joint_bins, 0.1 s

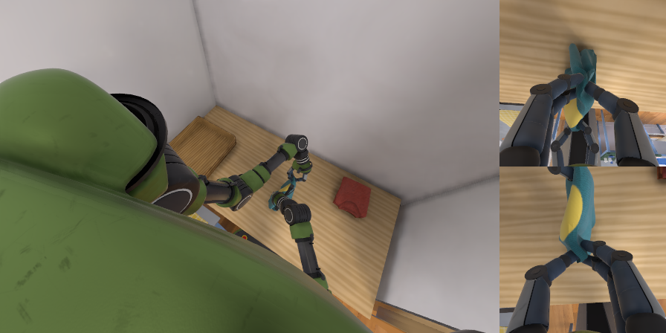R joints -42 -17 111 19 -52 117, 378 29 194, 42 0 -91, -1 -100 0, 0, tips 0 -11 143, 12 5 146, -12 2 146. L joints -15 16 77 42 -93 111, 506 28 194, -20 0 -98, -1 -100 0, 0, tips 0 9 144, 12 -7 146, -12 -8 146. Torso joints 836. Base. Camera 86 34 1022, 38 25 -89, 55 -84 0

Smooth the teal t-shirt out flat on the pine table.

127 128 128 127 129 129 0 128 128 128 128 128 128 128 128 128 128 128 128 128 128 128 0 128 128 128 128 128 128 128 128 128 128 128 128 128
